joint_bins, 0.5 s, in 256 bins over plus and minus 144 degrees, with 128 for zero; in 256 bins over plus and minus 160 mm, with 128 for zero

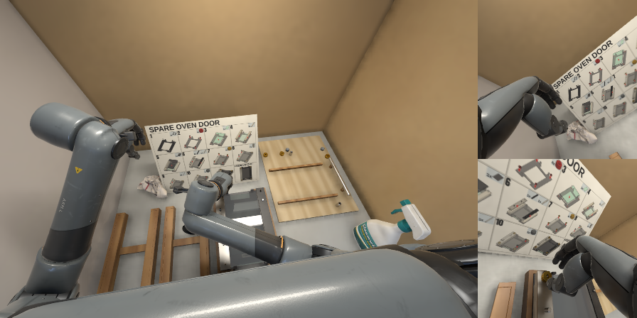R joints 7 4 -60 97 -29 -97 89, 423 19 78, 0 0 -100, 86 -51 1, 30, tips 17 23 124, 26 70 125, 6 70 125, -13 40 66. L joints 7 31 -10 135 20 -97 29, 499 242 284, 0 0 -100, -100 1 0, 35, tips 17 -21 123, 26 -72 125, 6 -73 125, -13 -40 66. Torso joints 797. Base. Camera 121 -9 711, 57 -8 -82, -14 -99 0

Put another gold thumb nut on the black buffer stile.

125 137 139 136 132 128 126 80 128 128 128 128 128 128 128 128 128 128 128 128 128 128 128 128 128 128 128 92 128 128 128 128 128 128 128 128 128 128 128 128 128 128 128 128
